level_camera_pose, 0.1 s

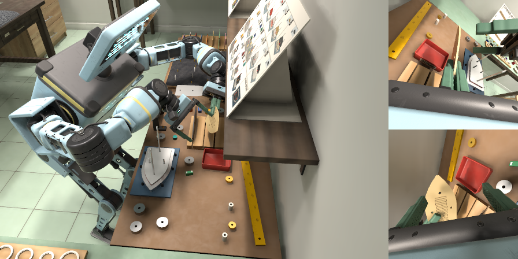R 12 690 831, 72 69 -4, -63 64 -44, 108. L 72 708 934, -17 39 -90, -92 -40 0, 3. Base. Camera 862, -1 65 76, 100 1 0
R503673458572569496437564456108 L518677483483539410408460500003 B500500500

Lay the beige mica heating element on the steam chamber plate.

R499669468579562498442573463108 L512672477479527406417444502000
